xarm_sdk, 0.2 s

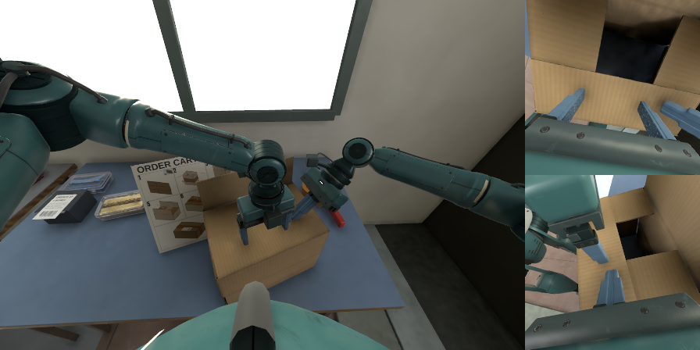R 412 -101 220, -23 63 -74, 94 34 0, 0. L 368 -19 215, 0 0 -100, 35 -94 0, 94. Base. Head -2 41. Camera 112 -3 618, 76 -3 -65, -4 -100 0
right.set_servo_cartesian([412.0, -101.4, 219.6, -179.6, -42.2, 109.8])
right.set_gripper_position(0)
left.set_servo_cartesian([367.5, -19.2, 215.4, 180.0, 0.1, 20.5])
left.set_gripper_position(729)
base.move(0.0, 0.0, 0.0)
head.move(-2.0, 41.0)

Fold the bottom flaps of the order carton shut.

right.set_servo_cartesian([446.1, -133.7, 243.7, -179.6, -42.1, 109.7])
left.set_servo_cartesian([367.8, -18.2, 208.5, 180.2, 0.2, 20.4])
left.set_gripper_position(734)
base.move(0.0, 0.1, 0.0)
